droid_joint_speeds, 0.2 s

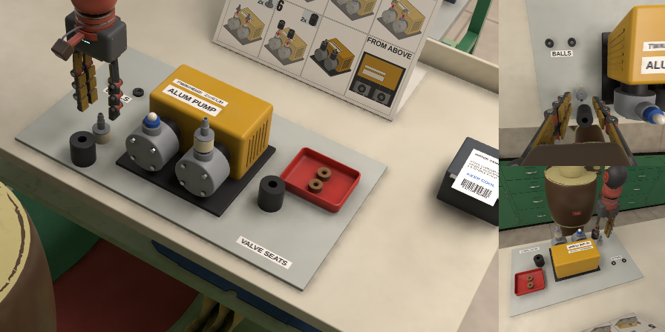R joints -8 9 43 102 -1 26 6, 487 66 896, 0 -1 -100, 5 -100 1, 46. Torso joints 270. Camera -322 -680 1880, 61 33 -72, 55 -83 9

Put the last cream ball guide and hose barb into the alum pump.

[0.01, 0.26, 0.13, -0.14, -0.01, -0.24, -0.01, 0.65, 0.000]
